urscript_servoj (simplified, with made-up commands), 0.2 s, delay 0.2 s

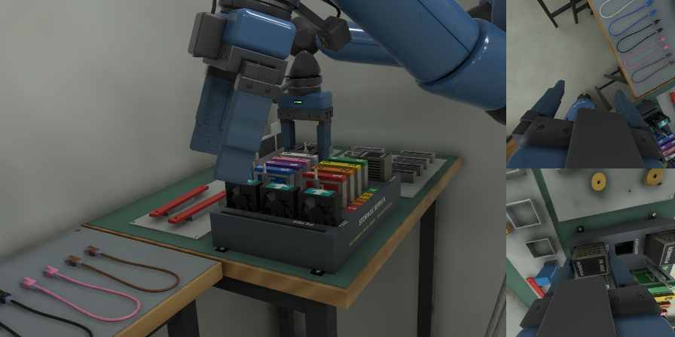R joints -28 18 81 0 -99 118, 494 8 87, 0 1 -100, -100 0 0, 64. L joints 50 0 131 0 -111 0, 322 503 236, 22 26 -94, 77 -64 0, 94. Torso joints 830. Base. Camera 48 850 352, 54 -79 -29, -84 -55 -7
right: servoj([-0.4931, 0.3224, 1.4093, 0.0060, -1.7259, 2.0673])
right: rq_move(82)
left: servoj([0.8747, -0.0019, 2.2920, 0.0048, -1.9435, 0.0038])
left: rq_move(0)
set_torso([0.830])
set_base([0.000, 0.000, 0.0000])

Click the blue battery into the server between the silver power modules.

right: servoj([-0.4769, 0.3686, 1.4981, 0.0307, -1.8445, 2.0588])
right: rq_move(131)
left: servoj([0.8738, -0.0018, 2.2900, 0.0043, -1.9423, 0.0044])
set_base([0.000, 0.000, 0.0001])
